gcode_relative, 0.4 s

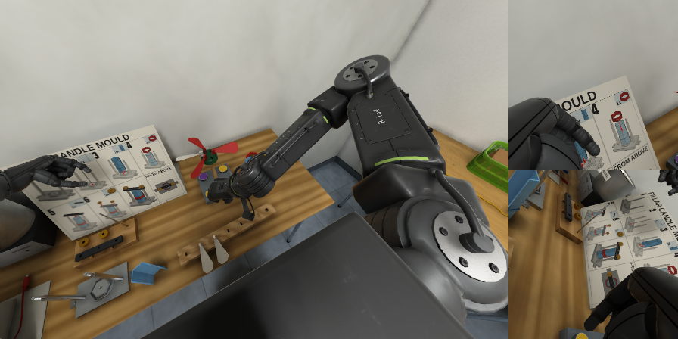R 378 -52 161, 17 -2 -99, 54 84 7, 8, tips 12 25 105, 13 54 105, 5 37 62, -8 33 55, -18 33 50. L 536 243 293, -6 -57 -82, -98 21 -7, 16, tips 13 -19 105, 13 -60 106, 5 -36 62, -9 -33 56, -18 -33 50. Base. Head -27 54. Camera 119 -33 654, 53 -27 -81, -46 -89 0

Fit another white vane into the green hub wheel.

T1 G91 G1 X-28.2 Y28.3 Z-27.2 A-2.1 B-0.5 C16.8 S7.8
T2 G91 G1 X0.0 Y0.0 Z0.0 A0.0 B0.0 C0.0 S16.1
